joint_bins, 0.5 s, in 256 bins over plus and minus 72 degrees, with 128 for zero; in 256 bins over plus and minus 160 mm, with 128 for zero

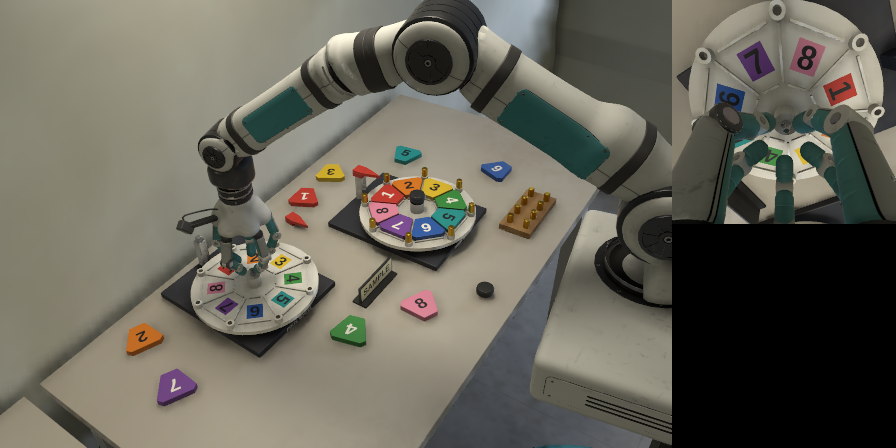R joints -5 52 74 0 54 98, 711 55 103, 0 0 -100, -5 -100 0, 35, tips 0 -26 146, 25 -7 146, 13 22 146, -14 20 146, -23 -8 146. Torso joints 708. Base. Camera 105 752 912, 40 -67 -63, -89 -46 -7

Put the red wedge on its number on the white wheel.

128 123 128 128 134 128 68 128 128 128 128 128 128 128 128 128 128 128 128 127 128 128 128 128 128 128
